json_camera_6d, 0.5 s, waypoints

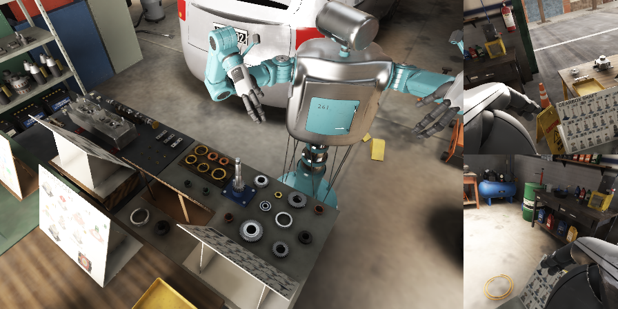R 90 -149 841, 56 58 59, -6 74 -67, 96, tips 15 -12 123, 21 106 124, 4 106 125. L 469 -93 688, -39 46 80, 44 -67 60, 96, tips 15 12 123, 21 -106 124, 4 -106 125. Base. Camera 1105, -4 -67 -74
{"right": {"position": [0.090, -0.149, 0.841], "rotation": [0.824, -0.342, -0.452, -0.063, 0.738, -0.672], "gripper": 0.096, "thumb": [0.015, -0.012, 0.123], "index": [0.021, 0.106, 0.124], "middle": [0.004, 0.106, 0.125]}, "left": {"position": [0.469, -0.093, 0.688], "rotation": [-0.812, -0.581, -0.060, 0.438, -0.674, 0.595], "gripper": 0.096, "thumb": [0.015, 0.012, 0.123], "index": [0.021, -0.106, 0.124], "middle": [0.004, -0.106, 0.125]}, "base": [0.000, 0.000, 0.000]}

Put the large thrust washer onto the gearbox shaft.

{"right": {"position": [0.090, -0.148, 0.841], "rotation": [0.824, -0.341, -0.452, -0.063, 0.738, -0.672], "gripper": 0.096, "thumb": [0.015, -0.012, 0.123], "index": [0.021, 0.106, 0.124], "middle": [0.004, 0.106, 0.125]}, "left": {"position": [0.469, -0.093, 0.687], "rotation": [-0.812, -0.581, -0.060, 0.438, -0.674, 0.596], "gripper": 0.096, "thumb": [0.015, 0.012, 0.123], "index": [0.021, -0.106, 0.124], "middle": [0.004, -0.106, 0.125]}, "base": [0.006, -0.035, -0.077]}
